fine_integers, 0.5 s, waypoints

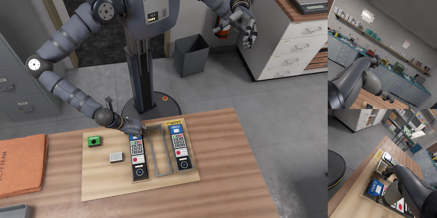R 402 -309 75, 0 0 -100, 39 92 0, 56, tips 15 12 124, 24 83 125, 6 83 125, -10 40 66, -21 39 59. L 498 50 554, 21 -95 -23, -96 -16 -24, 96, tips 15 12 123, 21 -106 124, 4 -106 125, -13 -107 122, -28 -104 102. Camera 871 -458 1011, -45 30 -84, 54 84 1
40182,-30860,7500,-6330,-30762,-67,5631,1491,1158,12443,2386,8295,12547,616,8284,12521,-973,4005,6600,-2096,3915,5937,49750,4987,55388,14342,-14694,13888,9600,1505,1196,12310,2111,-10563,12425,397,-10617,12531,-1256,-10692,12153,-2815,-10436,10223

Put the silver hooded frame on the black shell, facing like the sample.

42341,-26497,8798,-5451,-27763,-923,8832,1495,-435,12426,2389,9825,12548,615,9905,12517,-976,4006,6568,-2067,3919,5949,49812,4982,55337,14341,-14691,13886,9600,1504,1196,12310,2112,-10563,12425,397,-10616,12531,-1257,-10691,12153,-2815,-10435,10223
